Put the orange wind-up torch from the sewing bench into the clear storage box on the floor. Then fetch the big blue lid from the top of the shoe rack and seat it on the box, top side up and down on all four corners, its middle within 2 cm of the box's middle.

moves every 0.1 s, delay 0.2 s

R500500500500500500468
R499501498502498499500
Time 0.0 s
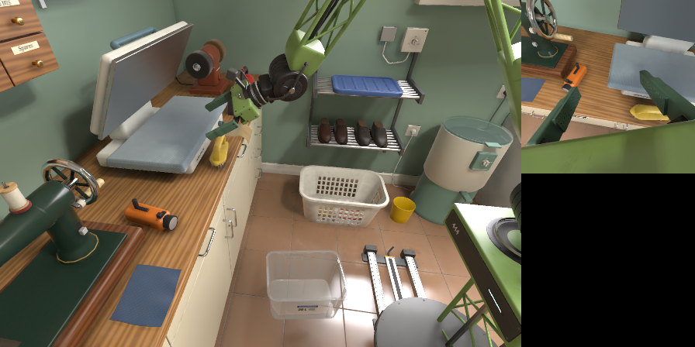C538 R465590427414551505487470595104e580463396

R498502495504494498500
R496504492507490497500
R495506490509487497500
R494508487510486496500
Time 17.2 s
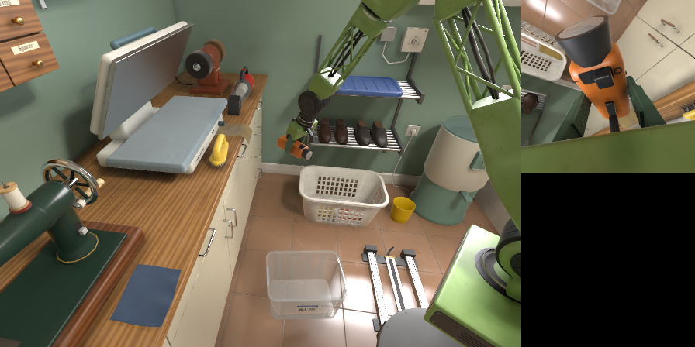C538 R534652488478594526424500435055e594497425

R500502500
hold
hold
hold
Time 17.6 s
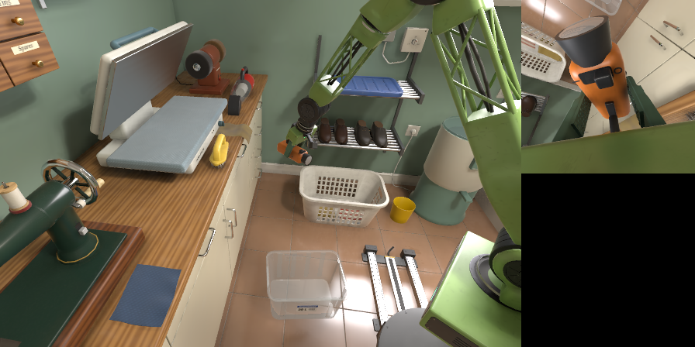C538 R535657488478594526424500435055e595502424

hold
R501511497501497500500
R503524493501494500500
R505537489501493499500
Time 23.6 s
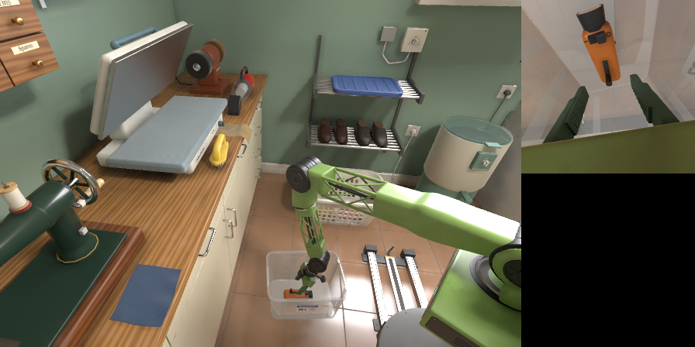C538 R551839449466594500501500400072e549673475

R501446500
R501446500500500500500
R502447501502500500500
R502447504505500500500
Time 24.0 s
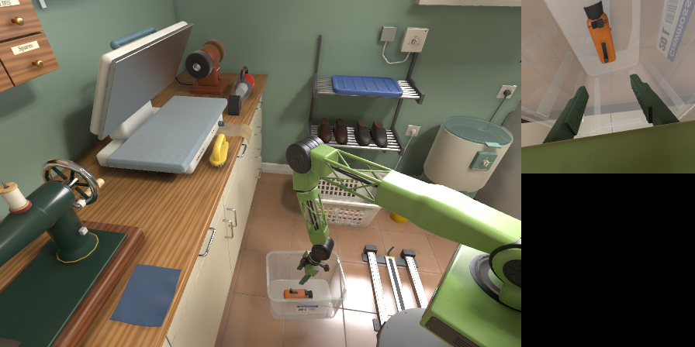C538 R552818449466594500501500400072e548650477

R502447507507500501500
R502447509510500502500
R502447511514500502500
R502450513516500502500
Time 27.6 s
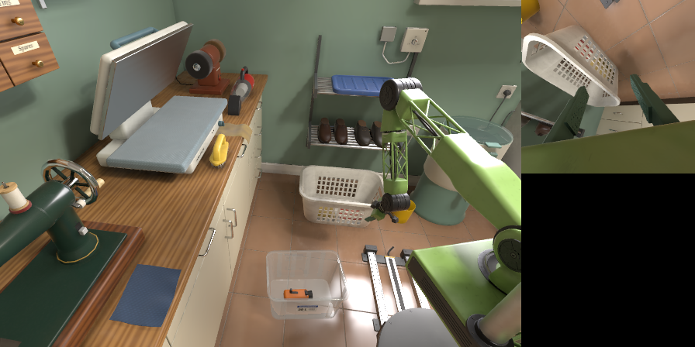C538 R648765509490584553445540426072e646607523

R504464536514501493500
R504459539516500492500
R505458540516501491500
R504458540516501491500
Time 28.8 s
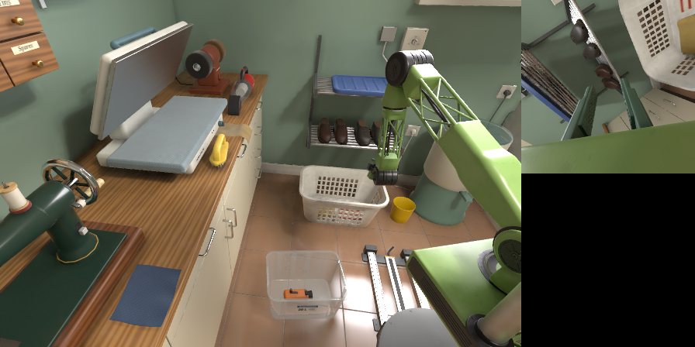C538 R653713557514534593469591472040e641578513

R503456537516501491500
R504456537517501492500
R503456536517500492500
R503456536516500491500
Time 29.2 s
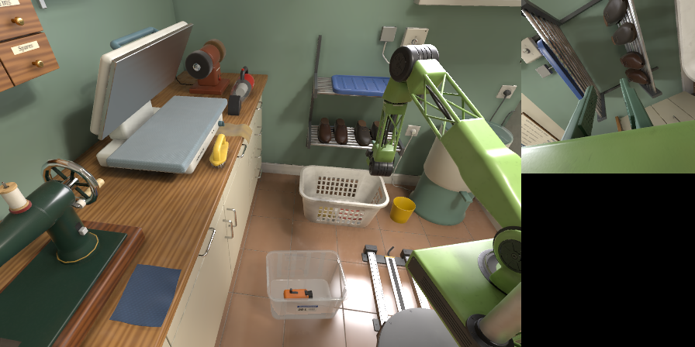C538 R654694574518509598481598495040e642573512

R502456535516500491500
R501456535516500491500
R501457535516500492500
R503459537515501492500
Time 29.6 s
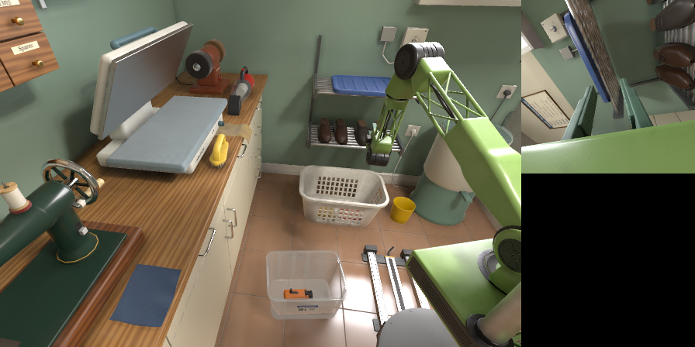C538 R655674590518482597494598519040e647571511

R503464538514500493500
R503473540510500495500
R505483541506500496500
R504491532
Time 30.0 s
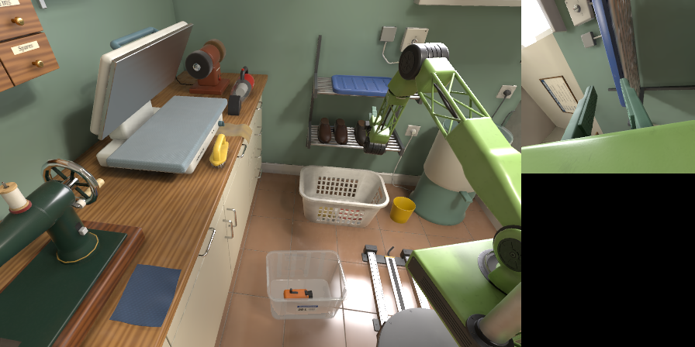C538 R656657606516460591505592539040e651572513

R504497521501499500500
R501500511
R501501505500500500500
R499501501
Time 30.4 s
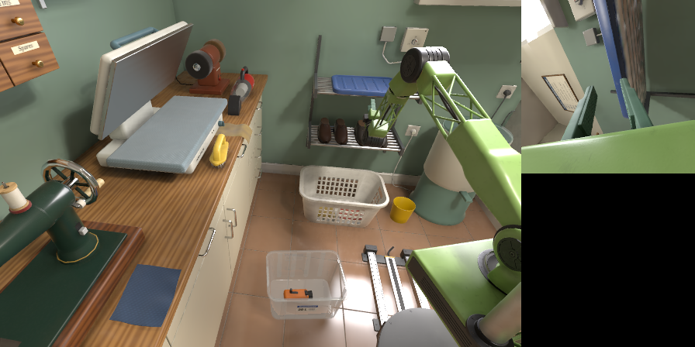C538 R658653618514456589507590543040e655576515

hold
hold
hold
R501497510
R501494521
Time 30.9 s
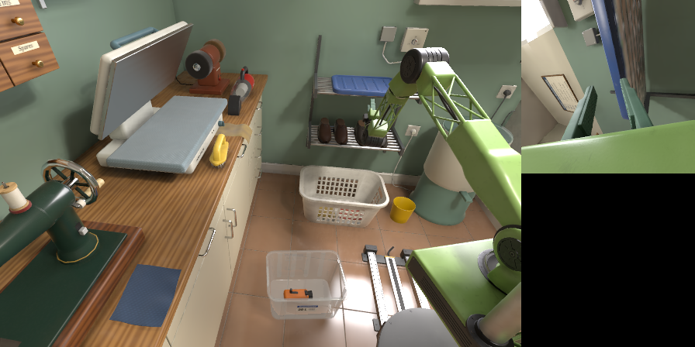C538 R658654619515456589507590543040e655577515

R502492529500499499500
R502491531
R503491526
R502492520
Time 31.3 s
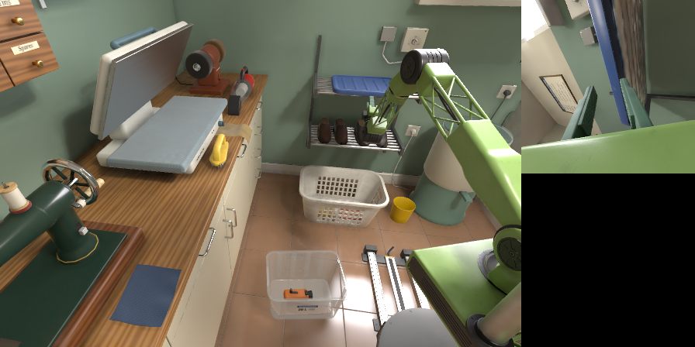C538 R658651627514456589507590543040e656578516

R503490515
R502489511
R501488510
R501490511
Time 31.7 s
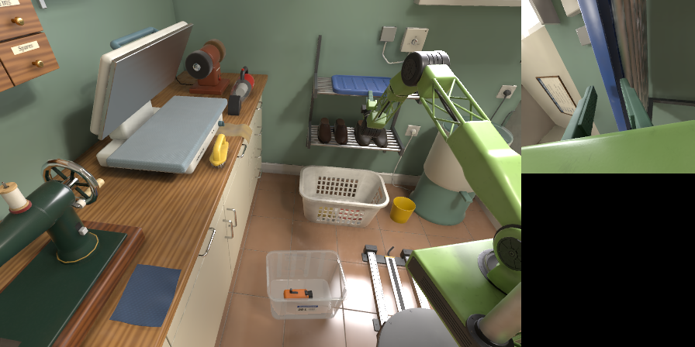C538 R659648636514456589507590543040e658580516

R502489512
R502490512
R502491512
R501493511
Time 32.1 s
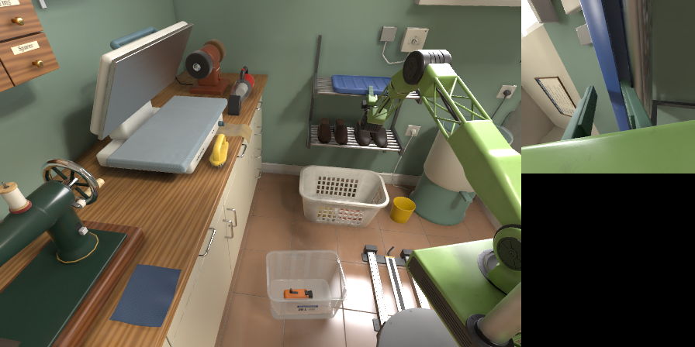C538 R660643641513456589507590543040e659578516

R501495506
R500498503
hold
R500500500
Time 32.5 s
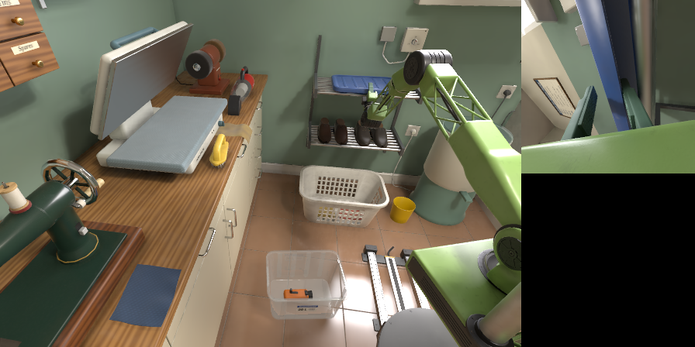C538 R661640646513456589507590543040e659579516

hold
hold
R500500500500500500460
hold
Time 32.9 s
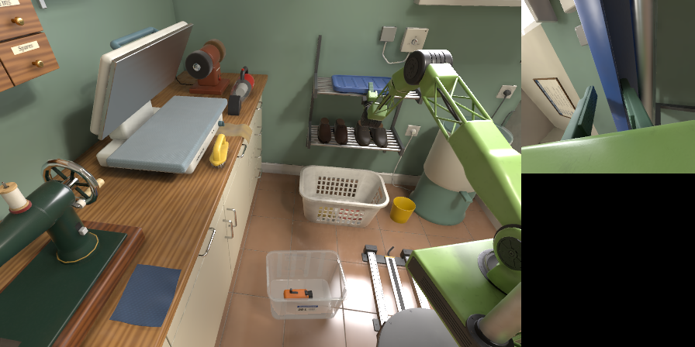C538 R661640646513456589507590543040e659578516

hold
hold
hold
hold
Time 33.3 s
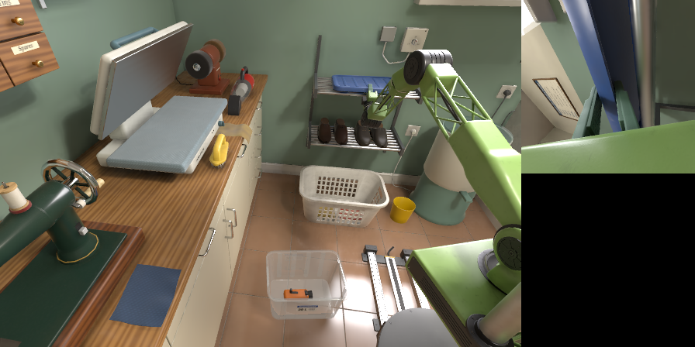C538 R661640646513457589507590543022e659578516

hold
hold
R500497500
R500487499
R499476495
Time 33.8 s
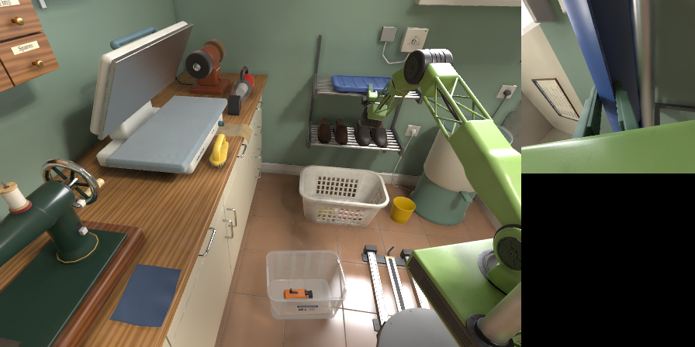C538 R661640646514457589507590542021e659578516

R498465487
R498461479502500500500
R502466469
R507479465
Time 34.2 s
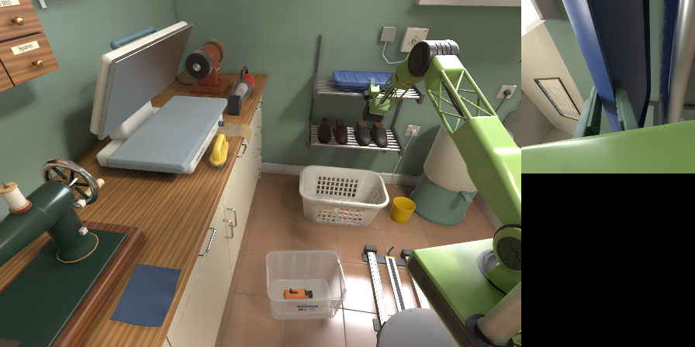C538 R660629642514457589507590542021e659570512

R511489472
R512493483
R508497492
hold
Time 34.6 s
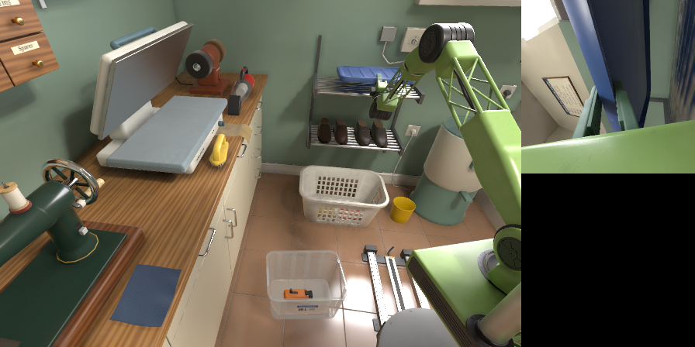C538 R663621629513457589507590543021e661555505

hold
hold
hold
B496501501
B490503503
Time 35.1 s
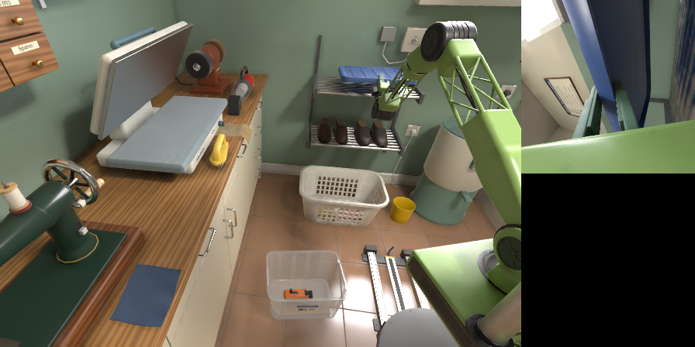C538 R665620628514457589507590543021e662554504

B483506506
B476508508
B469510510
B463513512
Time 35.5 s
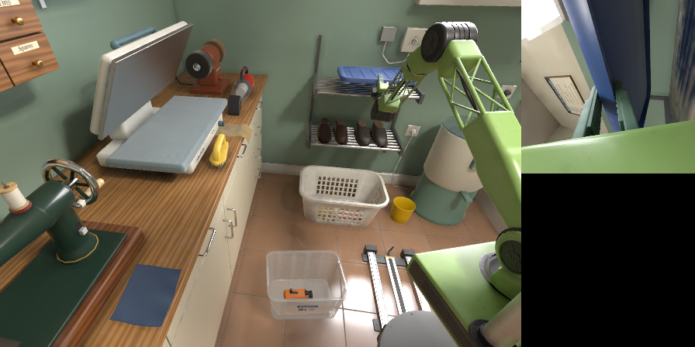C538 R662620624513457589506590543021e660554500

B457515514
B452517516
B448520518
B444522519
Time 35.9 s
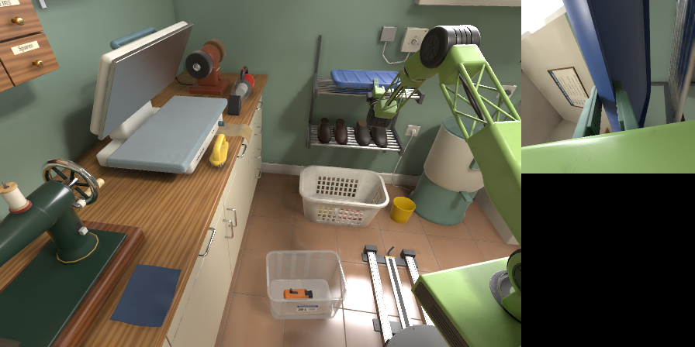C538 R649620607510457590505590543021e652554483

R500498500502500500500 B441524520
R501498500 B438527520
B437528521
B436529522
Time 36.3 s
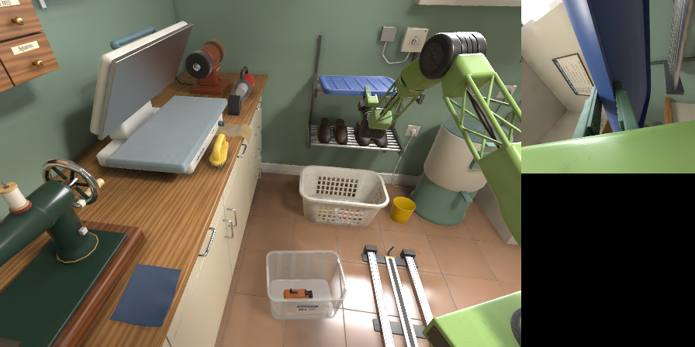C538 R631620583505457590503590543021e638554456

R500499500 B436531522
B437532522
B439533521
B441533521
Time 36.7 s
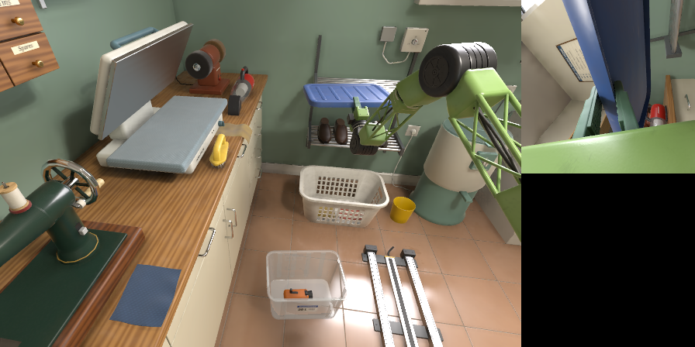C538 R605620545499456590499590544021e623554423

B443532520
B447531519
B452530518
B456528516
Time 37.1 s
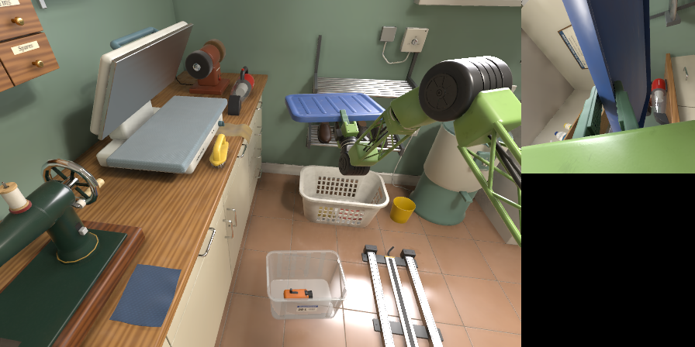C538 R583620511493456590497590544021e608554390

B461525514
B466522513
B472519511
B478516508
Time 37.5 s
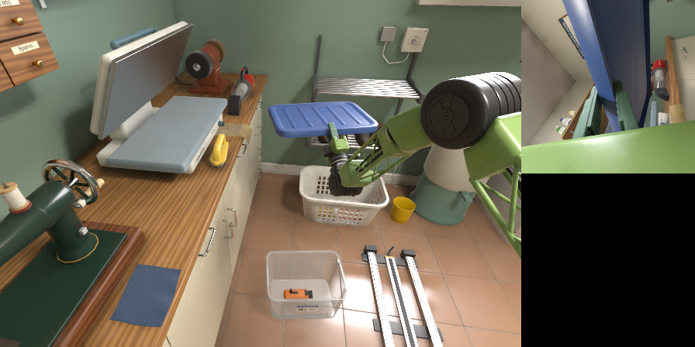C538 R565620483488456589494590544021e597554364

B483512506
B489507504
hold
hold
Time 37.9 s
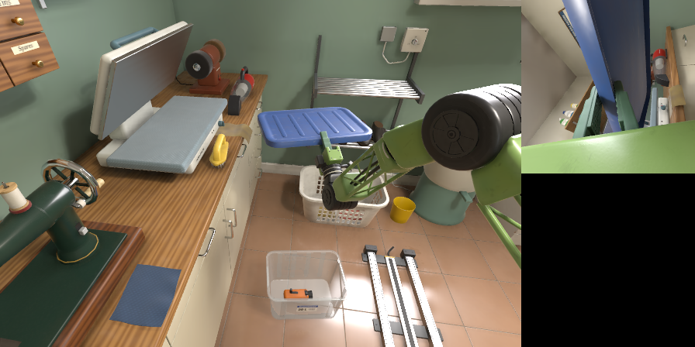C538 R557620470486456589493590543021e591554350

hold
hold
hold
hold
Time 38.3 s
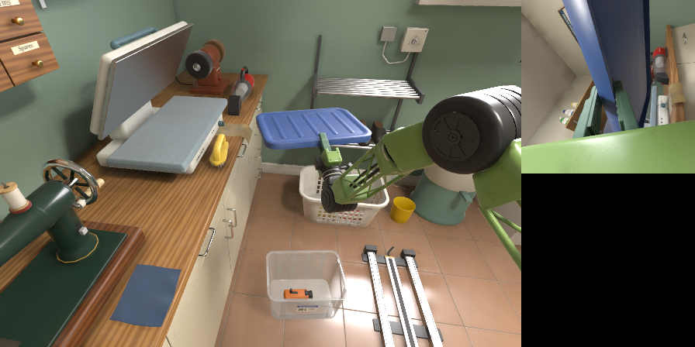C538 R555620467486456589493590543021e591554349

R500510497
R501522493500501500500
R501534490499501500500
R501540487498501500500
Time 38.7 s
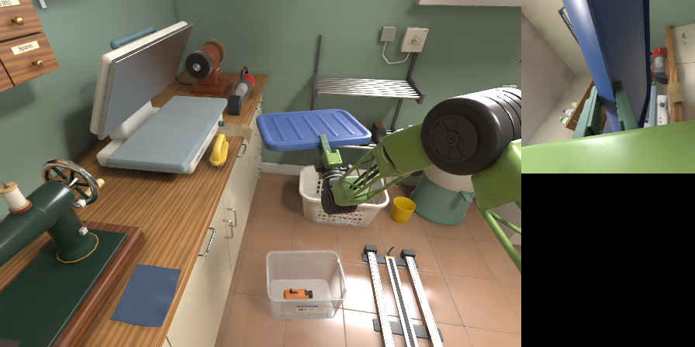C538 R555623466486456589493590543021e590555349

R500549486498501500500
R500549485498502500500
R501550485498502500500
R501549485498501500500
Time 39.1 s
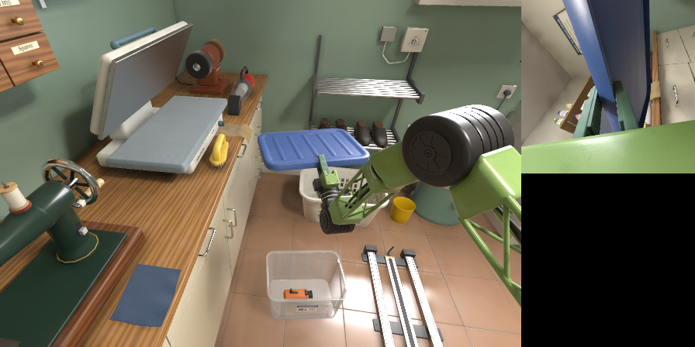C538 R556642460487460591494592539021e586564353

R502551486498501500500
R501550485498502500500
R500550485498502500500
R501549484498501500500
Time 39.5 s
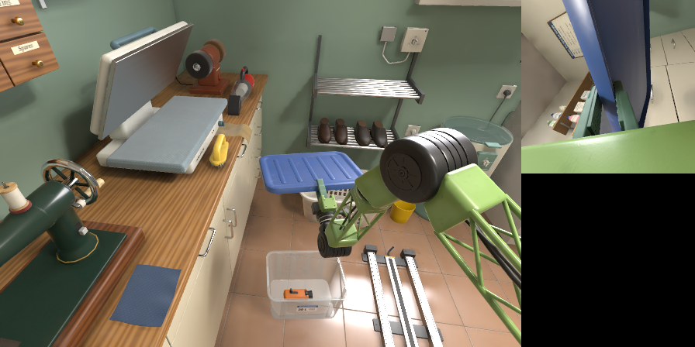C538 R557665454490465593496594535021e581577357

R501551485497501500500
R501550485498502500500
R501550485498502499500
R501550485498501499500
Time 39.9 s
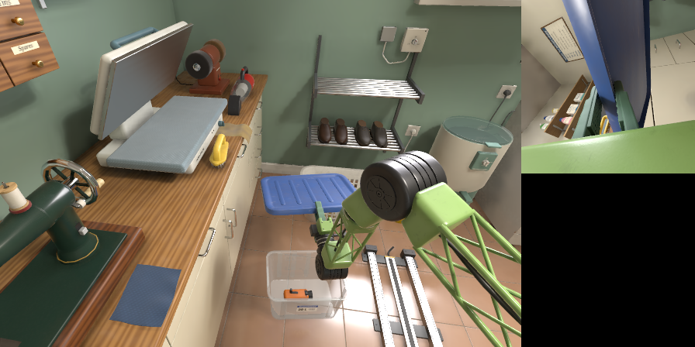C538 R557684448492469595496595531021e576593361

R501549484498501500500
R501551484497501500500
R501550485497501500500
R501550485498502500500
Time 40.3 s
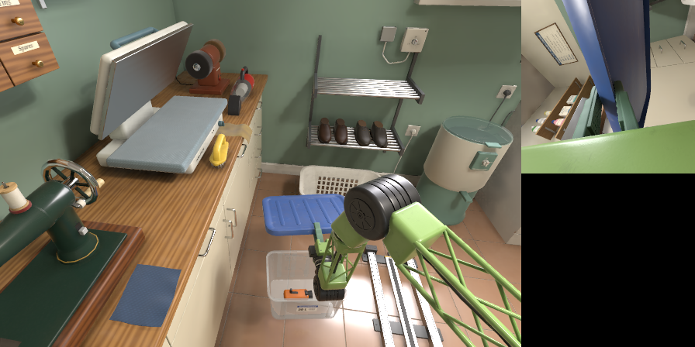C538 R557710440494474596498597526021e570610363

R501550485498502500500
R501550486498501500500
R501551488498501500500
R501552491
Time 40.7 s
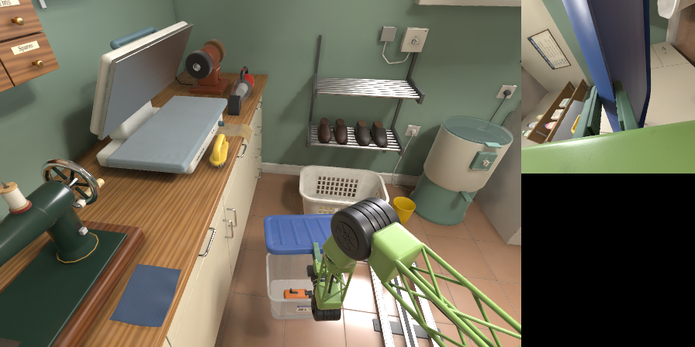C538 R558730434496479598499598521021e565628363

R500552494499501500500
R501551498
R500547501500500499500
R501541504
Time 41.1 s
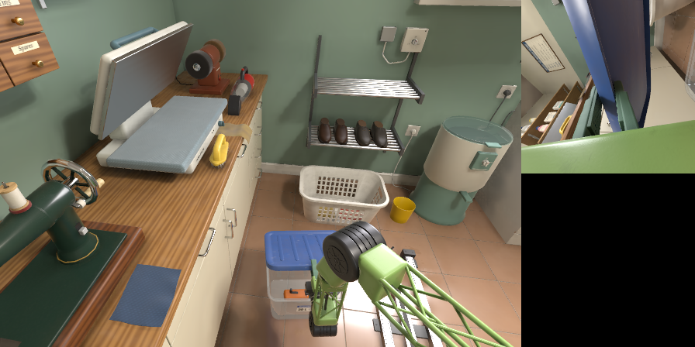C538 R558755430498482598499598518021e563649362

R500529504500500500500
R500518503
R500508501
R501504500
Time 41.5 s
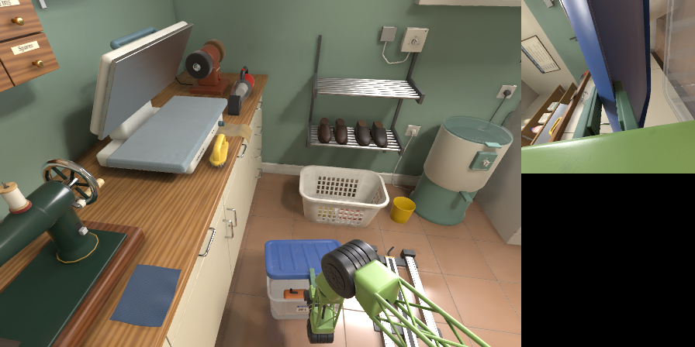C538 R558771432498483599500599517021e564666361

hold
hold
hold
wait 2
R500498501
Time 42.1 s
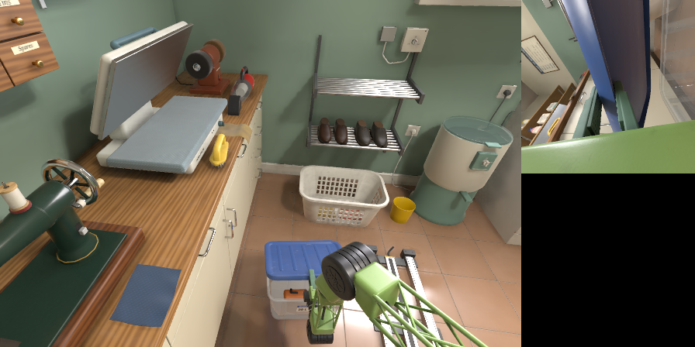C538 R558773432498483599500599517021e565669361

hold
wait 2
R500508499
R500518499
R501525499
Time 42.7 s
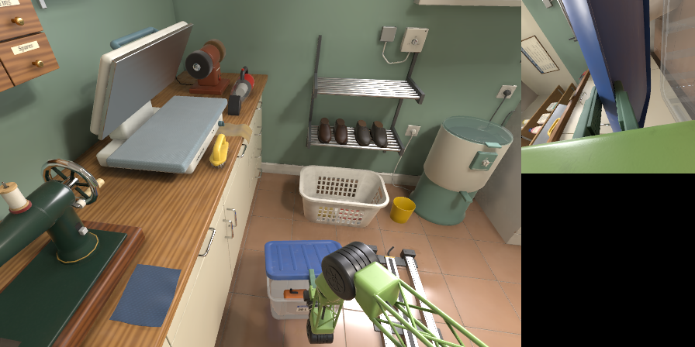C538 R558773432498483599500599517021e565668361

R502525499
R501519493502500500500
R500511487
R500508488504500500500
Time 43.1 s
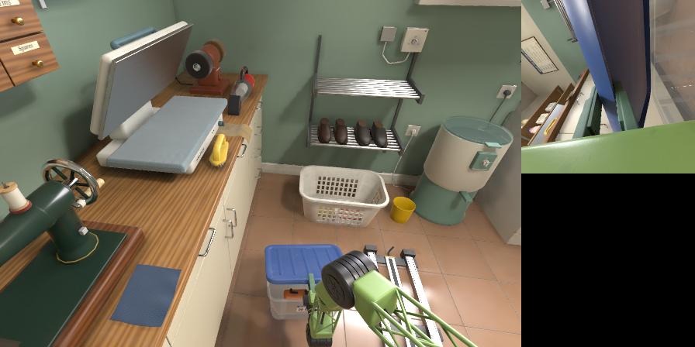C538 R559783432498483599500599517021e566678359

R501511492506500500500
R501511494506500500500
R500508495504500501500
R500505497502500500500
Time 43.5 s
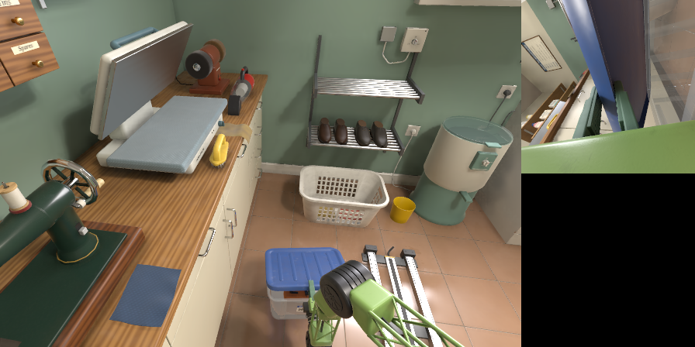C538 R559787428498479598500598521021e565687357

R500502499
hold
hold
hold
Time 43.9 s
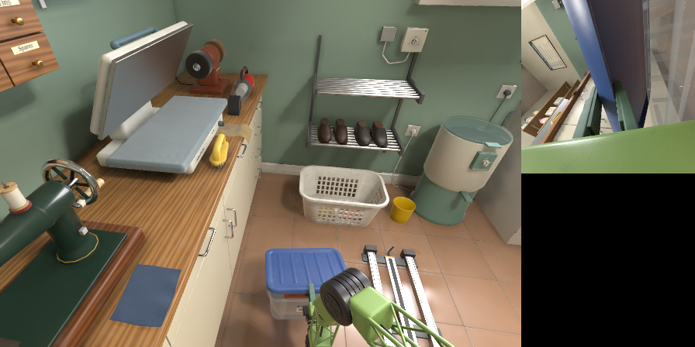C538 R559790426499474596500596526021e566692355

R500500500499500500519
hold
hold
hold
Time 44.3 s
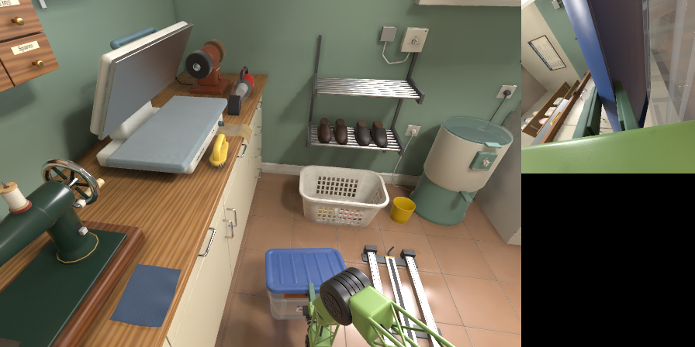C538 R559790426499474597500597526026e565692355

R500500500
R500502499497500500500
R500505499492500500500
R501506499488500500500
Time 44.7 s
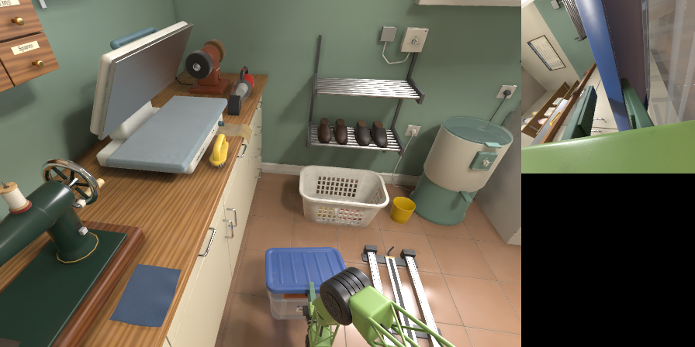C538 R559791426499475597500597525041e565691355

R501508498485500499500
R501510496483500499500
R501511495482500500500
R501512493482500500500
